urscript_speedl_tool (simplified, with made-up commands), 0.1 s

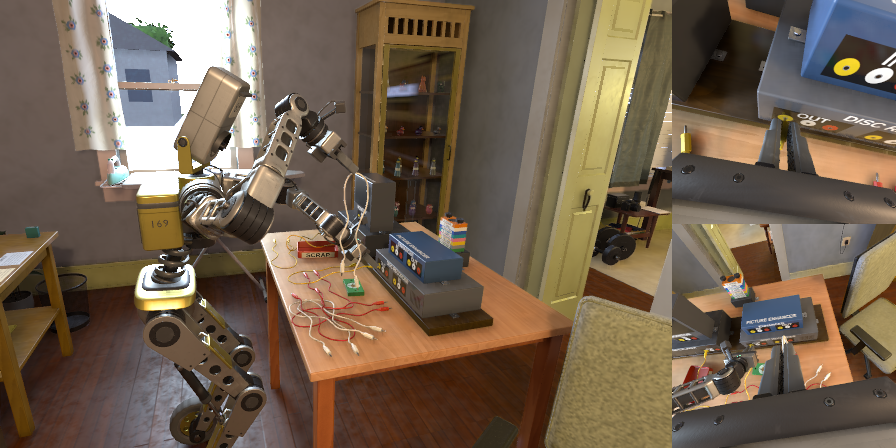R 44 181 1009, 69 67 28, 38 0 -93, 3. L 138 547 1254, 68 70 22, 30 0 -95, 10. Base. Camera 1409, 1 31 95, 100 -2 0

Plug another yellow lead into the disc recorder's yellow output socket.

right: speedl(in_tool([0.000, 0.000, 0.000, 0.00, 0.00, 0.00]), a=5)
right: rq_move(246)
left: speedl(in_tool([0.014, -0.002, 0.015, 0.00, 0.00, 0.00]), a=5)
left: rq_move(255)
set_base([0.000, 0.000, 0.00])
